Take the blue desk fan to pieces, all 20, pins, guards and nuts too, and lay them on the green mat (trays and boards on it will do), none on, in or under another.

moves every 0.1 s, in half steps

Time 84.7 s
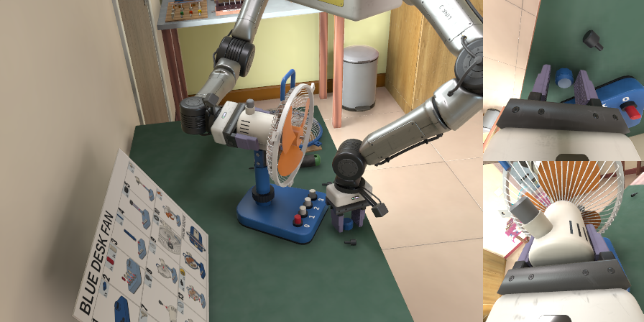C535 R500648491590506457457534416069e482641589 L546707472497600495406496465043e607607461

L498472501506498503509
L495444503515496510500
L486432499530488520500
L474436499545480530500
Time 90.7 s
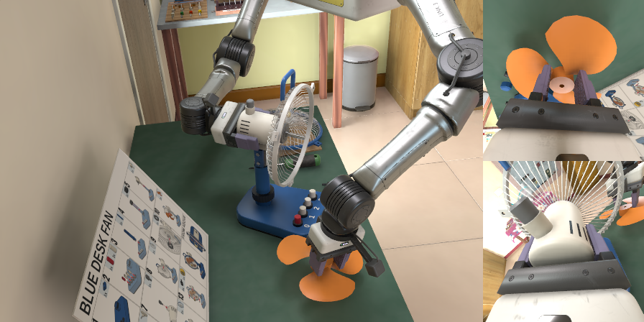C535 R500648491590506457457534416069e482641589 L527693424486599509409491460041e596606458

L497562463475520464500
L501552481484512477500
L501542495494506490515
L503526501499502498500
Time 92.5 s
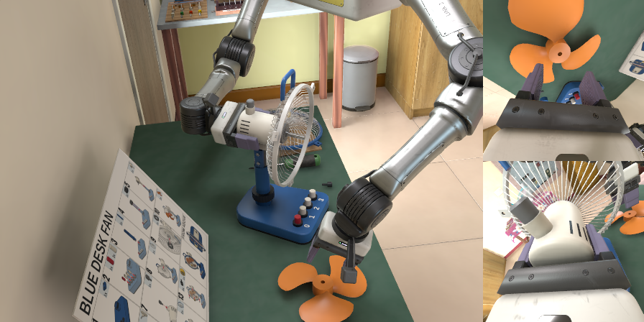C535 R500648491590506457457534416069e482641589 L528688427465591519414460532063e602606459

L508446551494566559500
L506442559491562561500
L503438565487558565500
L502434572483552567500
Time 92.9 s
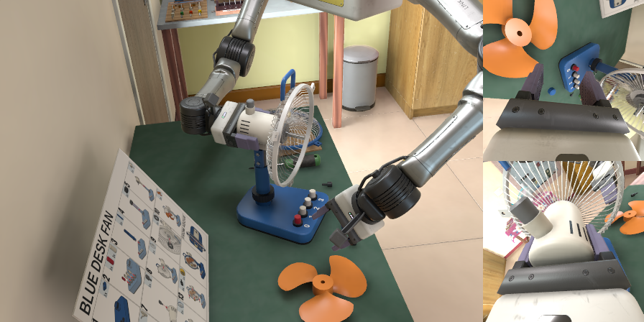C535 R500648491590506457457534416069e482641589 L529676439441572536460435565063e616603462

L500434581480546569500
L496434585478540570500
L493438589476532571500e540482514
L492440590475524572500e537488516
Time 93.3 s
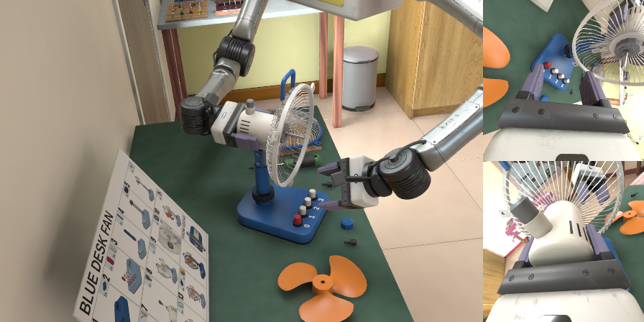C535 R500648491590506457457534416069e482641589 L529664453425548546508438578063e626598465

L487444593470518573500e535506521
L479448593468510573500
L468454585467504572500
L463462572467496567500
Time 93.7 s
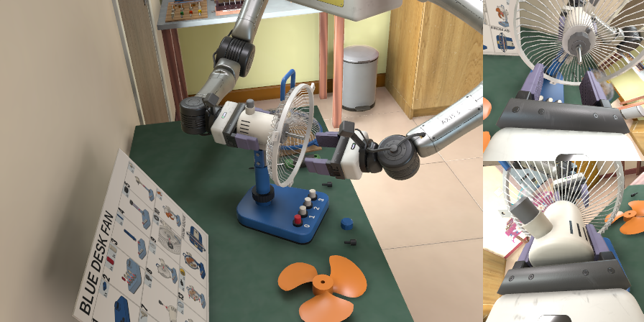C535 R500648491590506457457534416069e482641589 L524651474413512547543475587063e633604471

L462476550473494553500
L469488530481494536500
L479494512491496517500
hold
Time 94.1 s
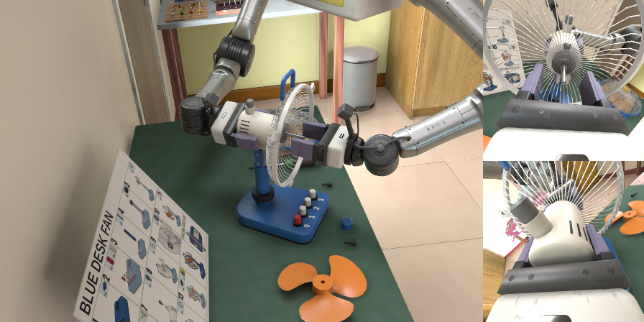C535 R500648491590506457457534416069e482641589 L518648482410493543543499590063e633618478

L499500498500500500500
hold
L500500500
hold
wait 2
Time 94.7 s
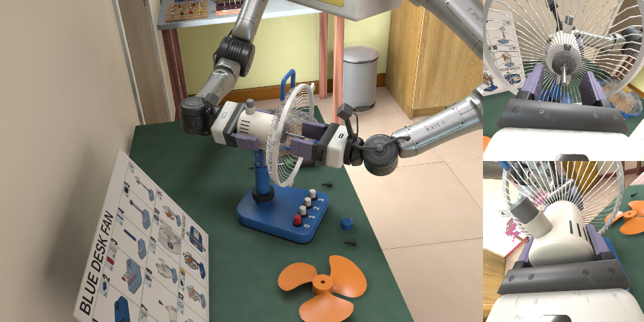C535 R500648491590506457457534416069e482641589 L518648482410493543543499590063e633618478

L488500507
L475498512498500501500
L465496515
L467496514500500500460
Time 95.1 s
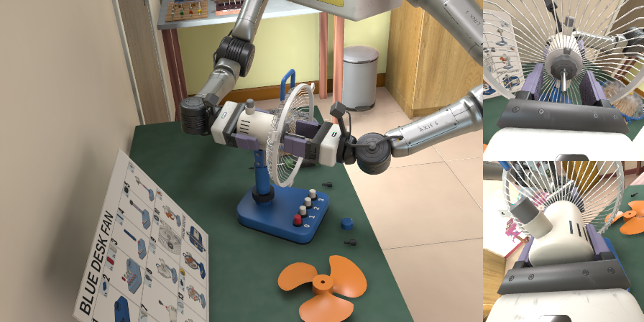C535 R500648491590506457457534416069e482641589 L514647484410493543543500590063e630621478

L475498512500500500460
L483498510500500500460
L491500505500500500460
L497500502500500500460
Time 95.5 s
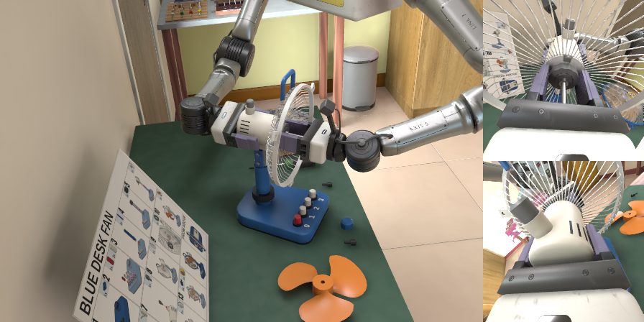C535 R500648491590506457457534416069e482641589 L510647486410493543543500590046e627623478

L500500500500500500490
L500500500500500500490
L500500500500500500490
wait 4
L500500500540502482500
L500500500582506462500e490466471
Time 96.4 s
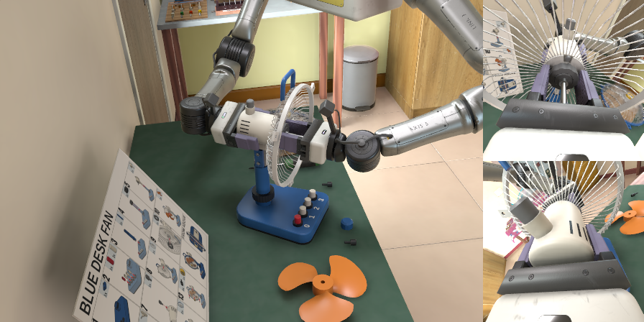C535 R500648491590506457457534416069e482641589 L510647486410493543544490589045e627622477

L499500498604508452500
L499500498604508452500
L500500500605508449500
L500502500605508449500
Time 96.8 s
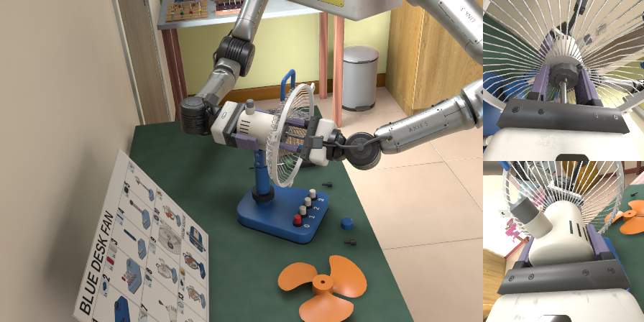C535 R500648491590506457457535416069e482641589 L510647486410493543531420551045e625614471

L499502498606506451500
L499502498605506449500
L499502498605506449500
L499502498605506449500
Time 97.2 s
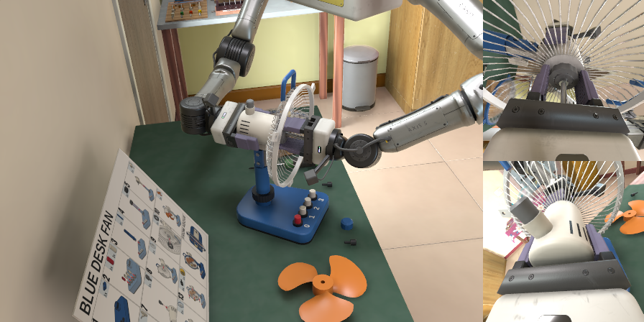C535 R500648491590506457457535417069e482641589 L510646486410493544497402479045e622609467

L499502498605506449500
L500504500605506449500
L500504500605506449500
L500504500606506448500
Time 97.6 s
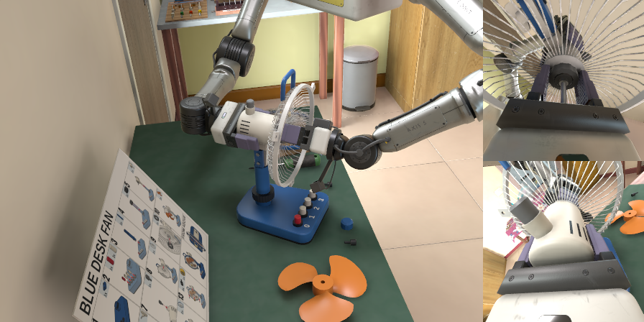C535 R500648491590506457457535416069e482641589 L510646486410492543466450421045e620606465

L500504500606508448500
L500504500605508449500
L500504500604508447500
L500504500604508447500
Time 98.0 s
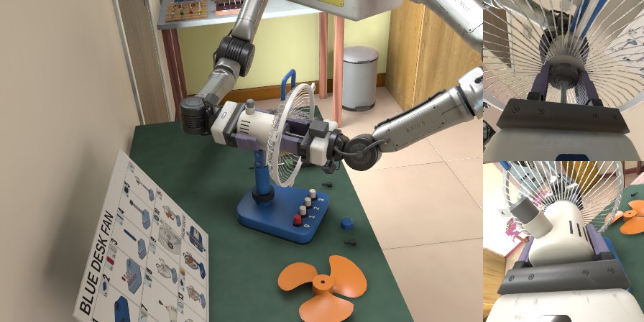C535 R500648491590506457457534416069e482641589 L510646485410492543456531416045e618603463

L500504500605508449500
L501504502605508449500e487484489
L501504502604508447500
L501504502604508447500
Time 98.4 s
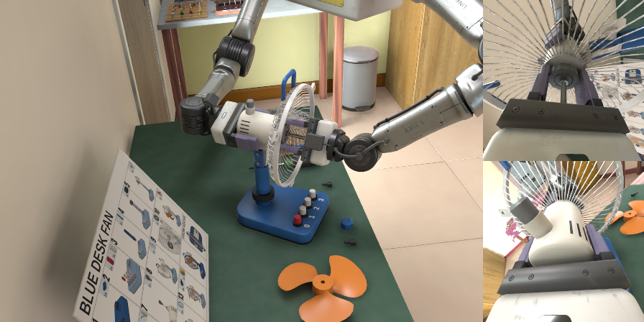C535 R500648491590506457457534416069e482641589 L510646485410492543476591467045e616600461

L501504502605508449500
L501504502605508449500
L501502502606508448500
L501502502605508449510
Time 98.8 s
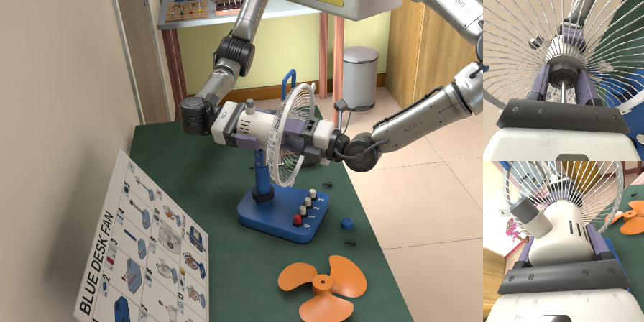C535 R500648491590506457458534416069e482641589 L510647485410492543512591541045e615598460

L501502502599508452500
L501502502586508457500
L500502500554506474500
hold
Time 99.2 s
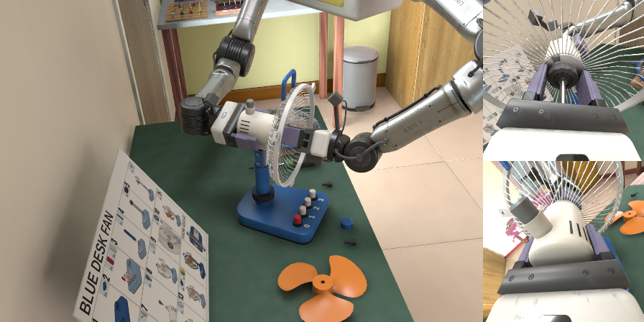C535 R500648491590506457457534416069e482641589 L510647485410493543535546581055e613597459

hold
hold
hold
hold
L500500500460496518500
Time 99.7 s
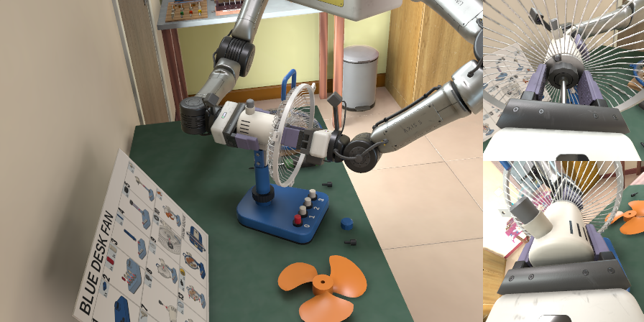C535 R500648491590506457457534416069e482641589 L510647485410493543535547581055e613597459

L500500500421494536500
L500500500401492545500
L500498500398492547500
L500500500396494548500
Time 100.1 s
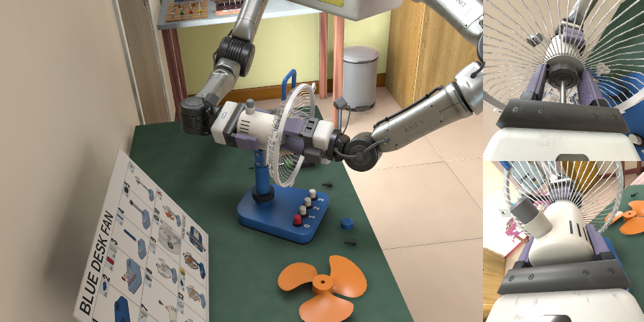C535 R500648491590506457457534416069e482641589 L510647485410494543507596529055e615599460

L500500500398494547500
L500500500399494549500e504504502
L500498500399494549500
L500498500397492550500
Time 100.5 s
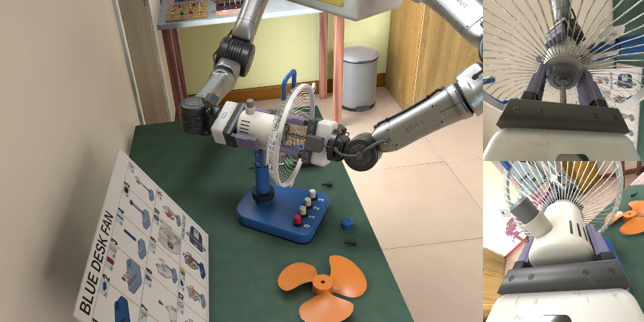C535 R500648491590506457457534416069e482641589 L510647485410493543477591466055e616600461

L501500502396492548500
L501500502398492547500
L500500500398492547500
L500500500398494547500
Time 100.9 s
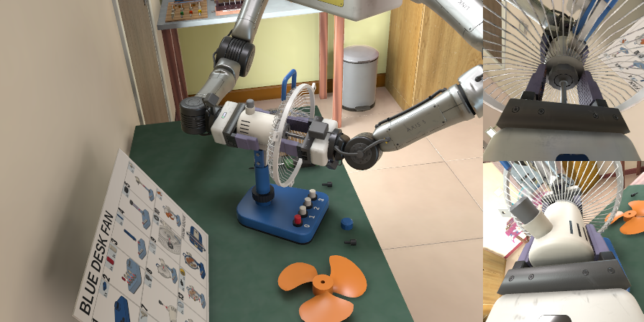C535 R500648491590506457457534416069e482641589 L510647485410494543457523413055e618602463

L500500500398494547500
L500500500399492549500
L500500500397492550500
L500500500396492548500e507510508
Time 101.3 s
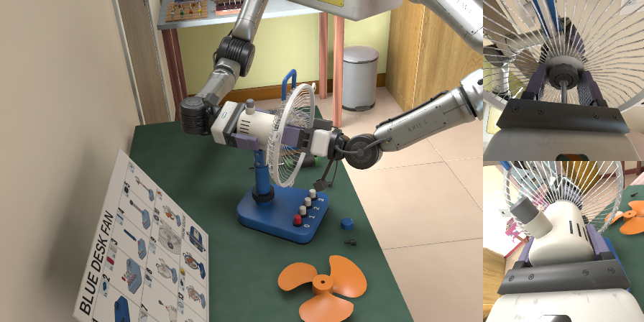C535 R500648491590506457457534416069e482641589 L510647485410493543468445423055e621605465

L500500500398492547500
L500500500398494547500
L500502500398494547500
L500500500399492549500
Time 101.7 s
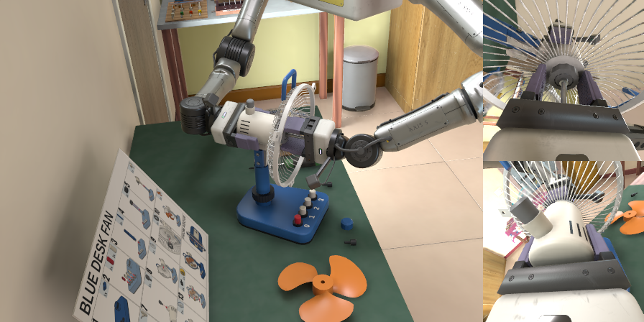C535 R500648491590506457457534416069e482641589 L510647485410494543498402482055e622608467

L500500500399492549500
L500500500398492547500
L500500500398492547500e509522516
L498500501398494547500
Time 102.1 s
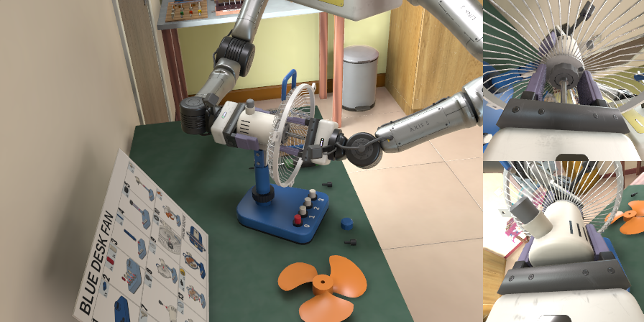C535 R500648491590506457457534416069e482641589 L510647486410493543530420552055e625613470

L500500500398494547500
L500502500397492550500
L500502500399492549500
L498500501399492549500e509532527
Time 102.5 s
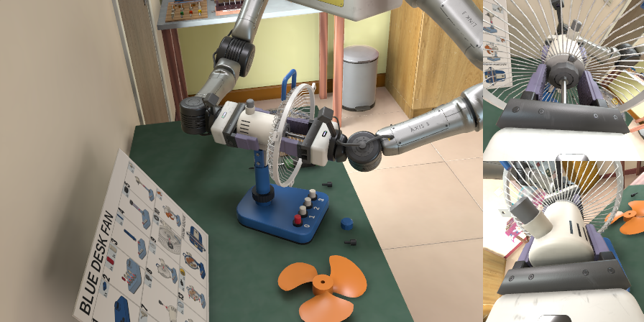C535 R500648491590506457457534416069e482641589 L510647486410493543543480588055e627620476

L500498500398494547500
L499500498398494547500
L500500500400492546460e505550545
L498500501406492545460e503568565
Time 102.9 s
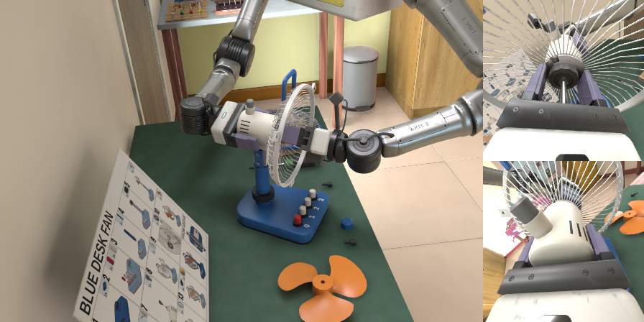C535 R500648491590506457457534416069e482641589 L510647485410493543529565570055e628628483

L500500500417494541460e494576575
L500500500449496524500e493552552
L500500500482498508460
L500500500497500499460
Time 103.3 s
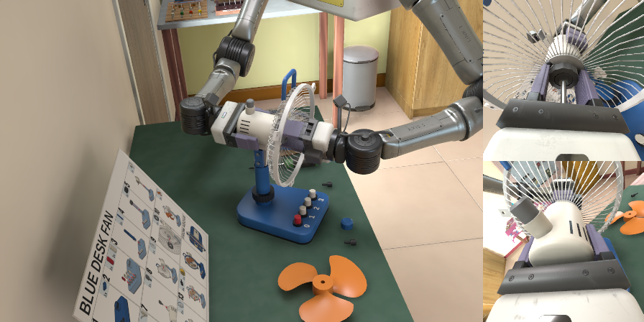C535 R500648491590506457457534416069e482641589 L510647485410493543516587547045e628638493

L500500500500500500490
L500500500500500500490
L500500500501500497490
hold
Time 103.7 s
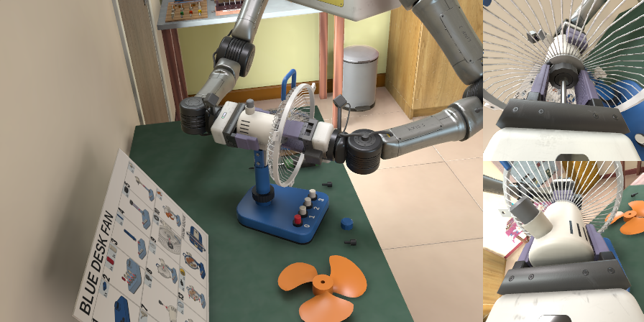C535 R500648491590506457458534416069e482641589 L510647485410493543516586548045e628638493

hold
L500502500538504483500e500500500
L500502500578506462500
L501500502598508453500
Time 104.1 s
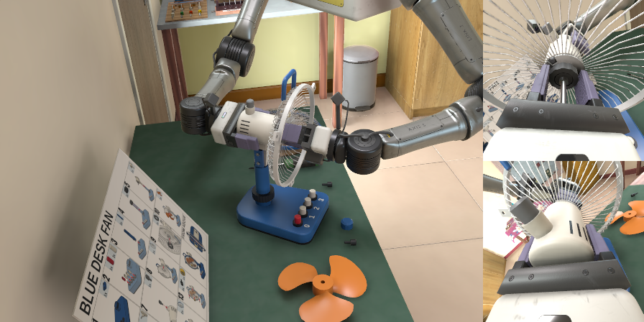C535 R500648491590506457457534416069e482641589 L510647485410493543530561573045e628637492

L500500500599508452500
L500500500602508453500
L500500500602508453500
L500500500602508453500
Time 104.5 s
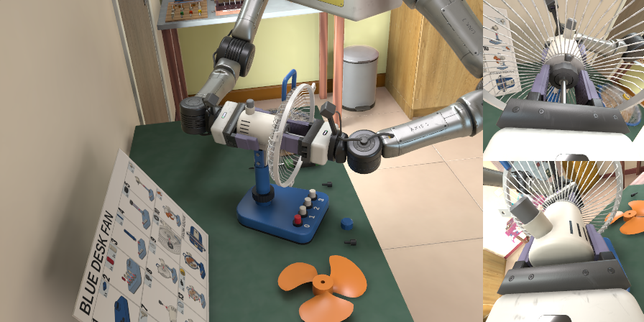C535 R500648491590506457457534416069e482641589 L510647485410493543544485589045e629629484

L500500500601506451500
L500500500601506451500
L500500500602506453500
L500500500602506453500e490460467
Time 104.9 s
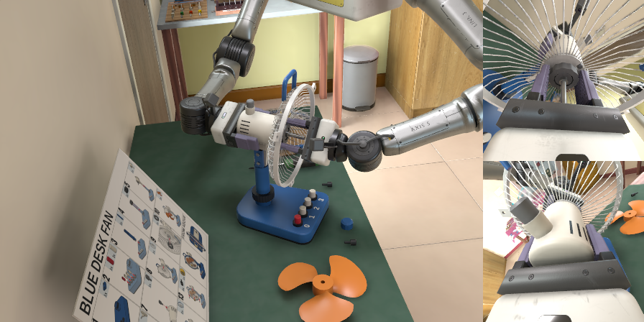C535 R500648491590506457457534416069e482641589 L511647486410493543530418548045e628621477

L500500500599506452500
L499500498599506452500
L499502498601506451500
L499502498601506451500
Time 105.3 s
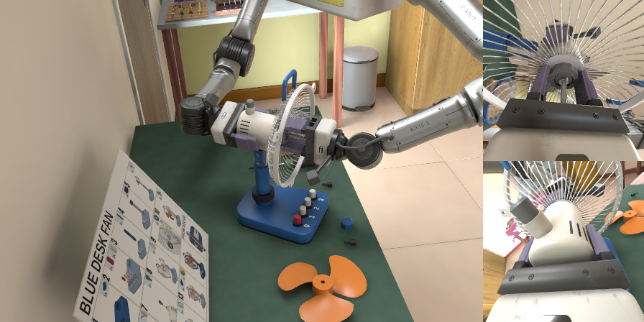C535 R500648491590506457457535416069e482641589 L511647486410493543497402478045e625613471

L499502498601506451500
L500502500601506451500
L500502500599506452500
L500504500600506449500
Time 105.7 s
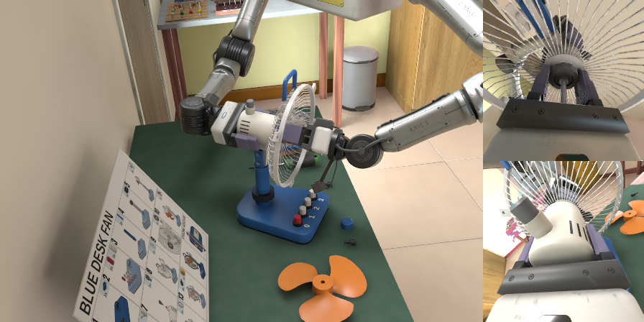C535 R500648491590506457457534416069e482641589 L511646485410493543467447422045e623608467

L500504500600506449500
L500504500600506449500
L500504500600506449500
L500504500600506449500
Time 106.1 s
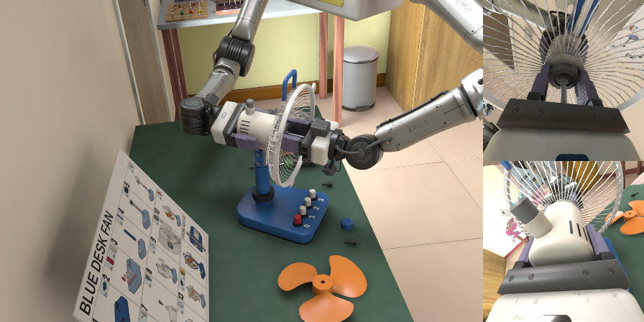C535 R500648491590506457458534416069e482641589 L511646485410493543456525414045e621605465

L500504500600506449500
L500504500600506449500
L500504500600508449500
L501504502598508450500
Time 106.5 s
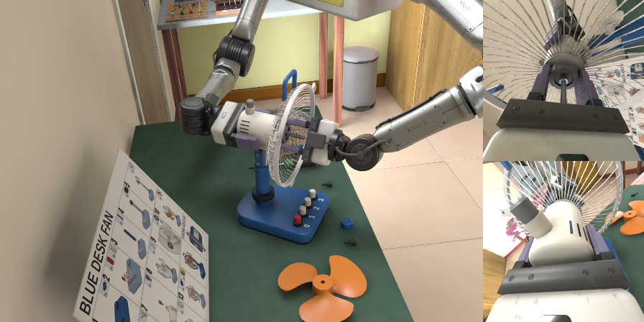C535 R500648491590506457457534416069e482641589 L511646485410492543473587460045e619603463

L501504502600508449500
L501504502600508449500
L501504502600508449500
L501502502600508449500
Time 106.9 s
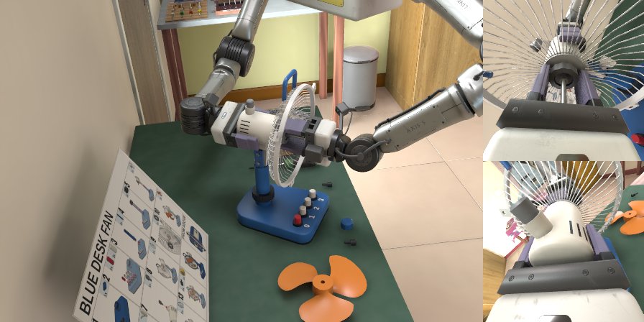C535 R500648491590506457457534416069e482641589 L511647485410492543507595530045e617601462

L501502502598508450510e490482490
L503502501593508453500
L503502501583506459500
L501502502551504476500
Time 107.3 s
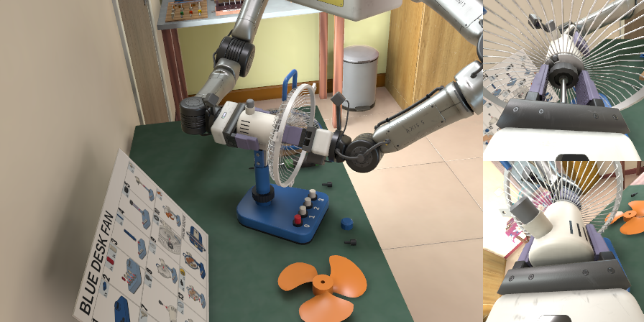C535 R500648491590506457457534416069e482641589 L511647485410492543531558575048e615598460

L501500502519502489500
hold
hold
hold
hold
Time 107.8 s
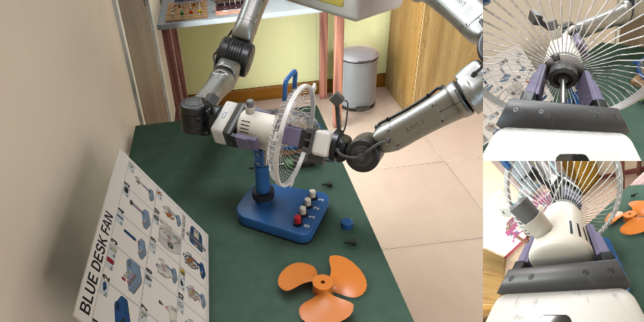C535 R500648491590506457457534416069e482641589 L511647485410493543534550580055e615598460

L500500500458498519500
L500500500419494540500
L500500500401492548500
L499500498398492547500
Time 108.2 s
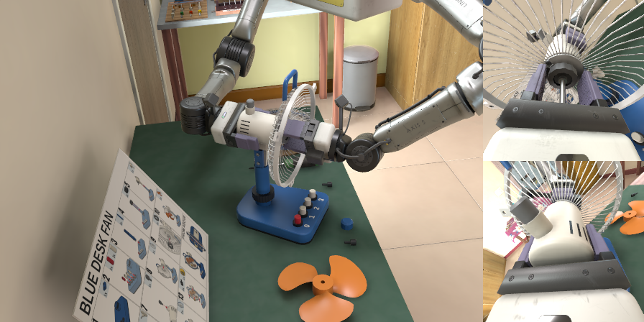C535 R500648491590506457457534416069e482641589 L511647485410493543512590541055e616599461

L499500498396492548500
L500500500396494548500
L500500500396494548500
L500500500395492551500
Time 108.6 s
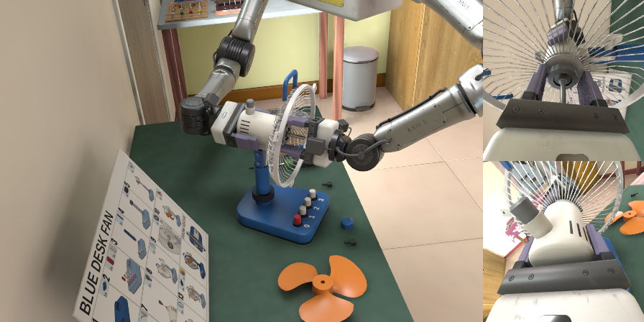C535 R500648491590506457457534416069e482641589 L511647485410493543478592468055e618601462

L500500500397492550500e505506504
L500500500396492548500
L499500498396492548500
L500502500396492548500
